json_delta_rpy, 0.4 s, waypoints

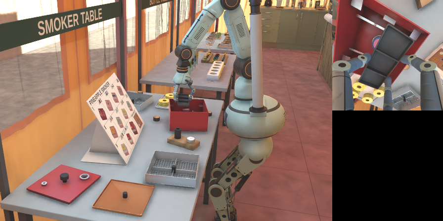R 306 154 152, 1 -1 -100, 99 17 1, 71, tips 0 -50 147, 35 21 146, -34 21 146. Base. Camera 6 1924 785, 19 -91 -37, -98 -22 2

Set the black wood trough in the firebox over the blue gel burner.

{"arm": {"position": {"x": -27.9, "y": 5.5, "z": -6.7}, "rotation": {"roll": 0.4, "pitch": 0.4, "yaw": 4.1}, "grip": 0.40, "thumb": {"thumb_x": 0.0, "thumb_y": 16.5, "thumb_z": -2.1}, "index": {"index_x": -3.1, "index_y": -10.5, "index_z": -1.9}, "middle": {"middle_x": 4.2, "middle_y": -11.5, "middle_z": -2.0}}, "base": {"forward": -0.5, "left": 0.2, "turn_left": 0.0}}
